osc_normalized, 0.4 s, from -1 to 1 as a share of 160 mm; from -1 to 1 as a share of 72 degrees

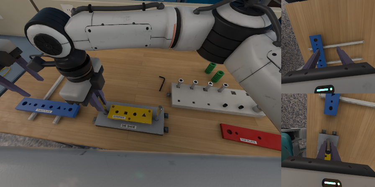R 322 154 88, -1 0 -100, 100 -10 -1, 17. L 401 461 88, 0 0 -100, 99 -10 0, 73. Camera 141 3 443, 56 2 -83, 4 -100 0

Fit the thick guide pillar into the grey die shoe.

[-0.002, -0.001, -0.157, 0.000, 0.000, 0.000, 1.00, 0.000, 0.000, 0.000, 0.000, 0.000, 0.000, -0.14]
